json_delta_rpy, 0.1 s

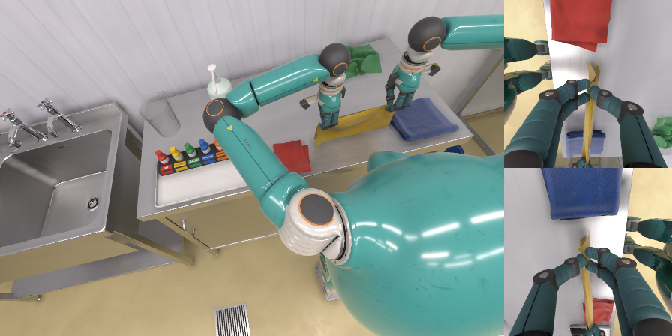R 373 -139 1041, 5 0 -100, -100 1 -5, 0, tips 0 -10 145, 12 3 146, -12 3 146. L 373 72 1040, 5 0 -100, 100 0 5, 0, tips 0 10 145, 12 -5 147, -12 -4 146. Base. Camera -114 290 1665, 53 6 -85, -18 -97 -18

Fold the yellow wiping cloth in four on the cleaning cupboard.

{"right": {"position": {"x": 1.2, "y": 0.6, "z": -9.0}, "rotation": {"roll": 0.2, "pitch": 0.5, "yaw": 0.0}}, "left": {"position": {"x": 0.9, "y": -0.4, "z": -9.0}}}
